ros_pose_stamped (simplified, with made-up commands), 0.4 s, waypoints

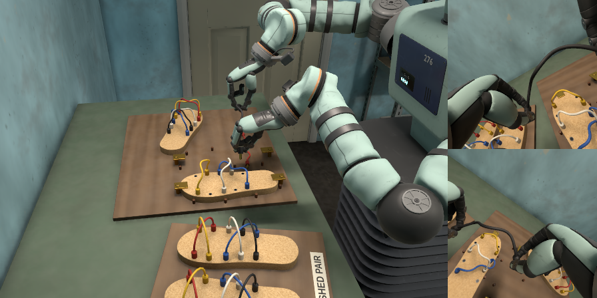R 516 -28 219, 1 16 -99, 99 -15 -2, 1, tips 13 30 104, 13 48 105, 6 38 53. L 533 87 177, 25 -20 -95, -95 -23 -21, 1, tips 13 -29 104, 14 -49 105, 5 -37 62. Base. Camera 650 758 632, -10 -82 -56, -99 12 0
right_pose: {position: {x: 0.5165, y: -0.0285, z: 0.2190}, orientation: {x: -0.757, y: -0.649, z: -0.056, w: 0.058}}
right_gripper: {position: 0.0006}
right_thumb: {thumb_x: 0.0129, thumb_y: 0.0299, thumb_z: 0.1044}
right_index: {index_x: 0.0133, index_y: 0.0485, index_z: 0.1051}
right_middle: {middle_x: 0.0057, middle_y: 0.0377, middle_z: 0.0531}
left_pose: {position: {x: 0.5327, y: 0.0875, z: 0.1769}, orientation: {x: -0.767, y: 0.621, z: -0.164, w: 0.002}}
left_gripper: {position: 0.0009}
left_thumb: {thumb_x: 0.0129, thumb_y: -0.0292, thumb_z: 0.1044}
left_index: {index_x: 0.0137, index_y: -0.0488, index_z: 0.1054}
left_middle: {middle_x: 0.0055, middle_y: -0.0366, middle_z: 0.0619}
base: {forward: 0.0000, left: 0.0000, turn_left: 0.000}

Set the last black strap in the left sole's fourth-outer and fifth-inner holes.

right_pose: {position: {x: 0.5169, y: -0.0278, z: 0.2135}, orientation: {x: -0.759, y: -0.645, z: -0.068, w: 0.064}}
right_gripper: {position: 0.0000}
right_thumb: {thumb_x: 0.0146, thumb_y: 0.0430, thumb_z: 0.1001}
right_index: {index_x: 0.0155, index_y: 0.0360, index_z: 0.1000}
right_middle: {middle_x: 0.0057, middle_y: 0.0377, middle_z: 0.0530}
left_pose: {position: {x: 0.5328, y: 0.0867, z: 0.1732}, orientation: {x: -0.764, y: 0.623, z: -0.168, w: -0.007}}
left_gripper: {position: 0.0000}
left_thumb: {thumb_x: 0.0139, thumb_y: -0.0426, thumb_z: 0.1000}
left_index: {index_x: 0.0155, index_y: -0.0365, index_z: 0.1001}
left_middle: {middle_x: 0.0055, middle_y: -0.0367, middle_z: 0.0577}
